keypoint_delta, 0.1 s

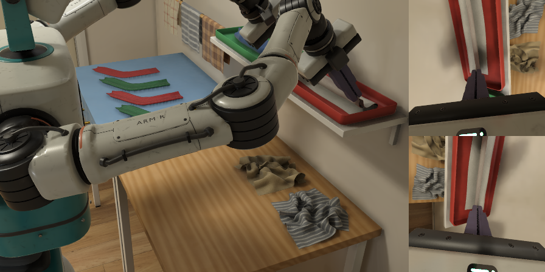R 322 415 909, 58 76 29, 71 -65 29, 2. L 237 416 1115, 62 76 21, -70 65 -30, 2. Base. Camera 1554, 0 50 87, 100 0 0

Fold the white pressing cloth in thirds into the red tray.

R491510497493506497500501500 L492510497497500499492507497 B500500500
